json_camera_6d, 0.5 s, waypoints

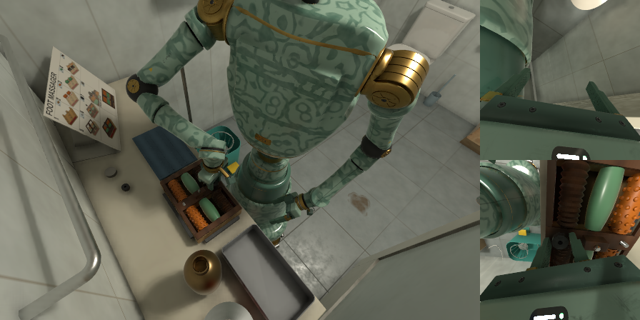R -97 85 870, -7 56 83, -54 68 -50, 36. L 151 230 1032, -80 39 46, -20 54 -82, 110. Base. Camera 1606, 6 -56 -83
{"right": {"position": [-0.097, 0.085, 0.870], "rotation": [0.839, 0.481, -0.255, -0.541, 0.678, -0.498], "gripper": 0.036}, "left": {"position": [0.151, 0.230, 1.032], "rotation": [0.562, 0.747, 0.355, -0.204, 0.542, -0.815], "gripper": 0.110}, "base": [0.000, 0.000, 0.000]}

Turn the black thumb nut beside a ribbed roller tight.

{"right": {"position": [-0.097, 0.086, 0.870], "rotation": [0.768, 0.557, -0.314, -0.637, 0.616, -0.465], "gripper": 0.015}, "left": {"position": [0.151, 0.230, 1.032], "rotation": [0.562, 0.747, 0.355, -0.204, 0.542, -0.815], "gripper": 0.110}, "base": [0.000, 0.000, 0.000]}
